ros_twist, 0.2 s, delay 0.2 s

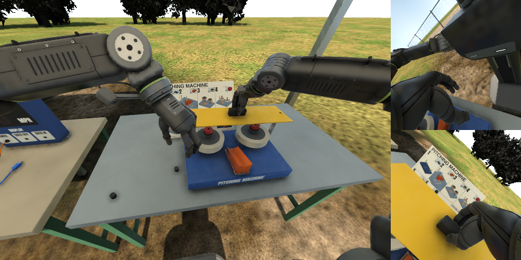R 553 -236 255, 0 4 -100, 100 7 0, 16, tips 12 24 104, 17 53 105, 3 52 105, -11 52 102, -23 50 92. L 345 -2 310, 0 0 -100, 65 76 0, 48, tips 13 -9 105, 20 -70 106, 5 -70 106, -8 -34 55, -18 -33 50. Base. Camera 138 -12 542, 74 -10 -66, -13 -99 0

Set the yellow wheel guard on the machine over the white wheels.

right_twist: {linear: {x: 0.000, y: 0.000, z: 0.000}, angular: {x: 0.00, y: 0.00, z: 0.00}}
right_gripper: {position: 0.001}
right_thumb: {thumb_x: 0.000, thumb_y: 0.000, thumb_z: 0.000}
right_index: {index_x: 0.000, index_y: 0.000, index_z: 0.000}
right_middle: {middle_x: 0.000, middle_y: 0.000, middle_z: 0.000}
right_ring: {ring_x: -0.002, ring_y: 0.008, ring_z: 0.007}
right_little: {little_x: 0.000, little_y: 0.000, little_z: 0.000}
left_twist: {linear: {x: 0.000, y: 0.000, z: 0.000}, angular: {x: 0.00, y: 0.00, z: 0.00}}
left_gripper: {position: 0.048}
left_thumb: {thumb_x: 0.000, thumb_y: 0.000, thumb_z: 0.000}
left_index: {index_x: 0.000, index_y: 0.000, index_z: 0.000}
left_middle: {middle_x: 0.000, middle_y: 0.000, middle_z: 0.000}
left_ring: {ring_x: 0.000, ring_y: 0.000, ring_z: 0.000}
left_little: {little_x: 0.000, little_y: 0.000, little_z: 0.000}
cmd_vel: {linear: {x: 0.000, y: 0.000}, angular: {z: 0.00}}
